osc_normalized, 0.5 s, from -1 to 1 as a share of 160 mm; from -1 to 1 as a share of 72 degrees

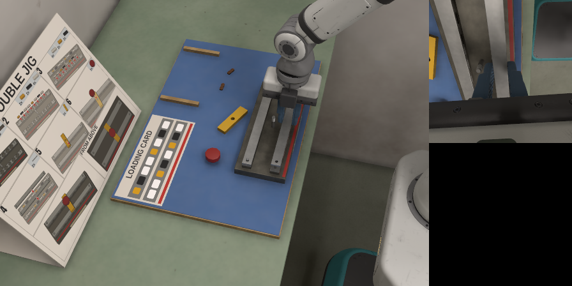R 417 -79 70, 1 0 -100, -100 -6 -1, 19. Camera 269 738 991, 23 -59 -77, -94 -33 -3

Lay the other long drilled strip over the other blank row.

[-0.003, 0.000, -0.025, 0.000, 0.000, 0.000, 0.99]
